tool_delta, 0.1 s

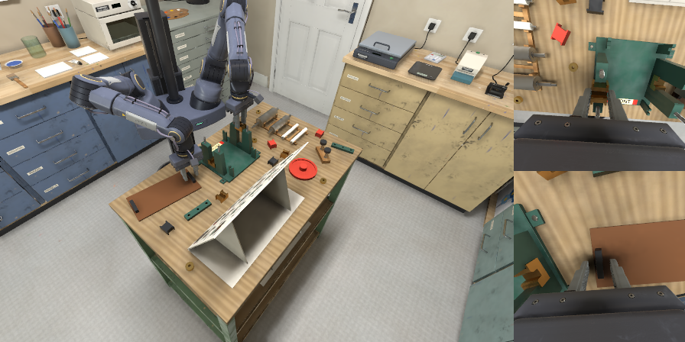R -235 747 649, 0 100 0, -78 0 -62, 37. L -45 631 838, 0 100 0, -63 1 -78, 29. Base. Camera 777, 3 74 67, 100 -4 0

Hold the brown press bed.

R500501511500501500463 L500500515500500500490 B500500500
